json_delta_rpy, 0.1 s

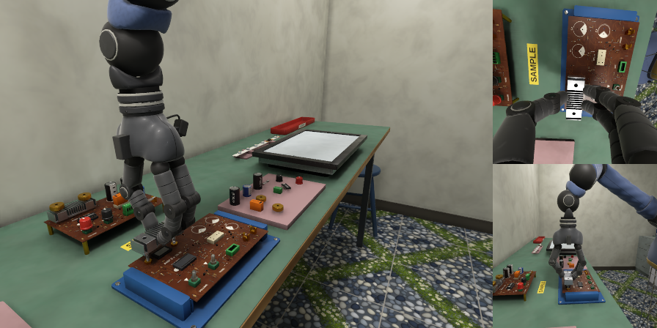R 661 273 81, -1 -2 -100, -98 -20 2, 23, tips 0 -23 176, 15 23 178, -15 23 178. Camera 279 472 311, 65 -69 -31, -73 -69 -1

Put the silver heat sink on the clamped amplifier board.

{"arm": {"position": {"x": 0.0, "y": -0.6, "z": -4.3}, "grip": 0.06}}
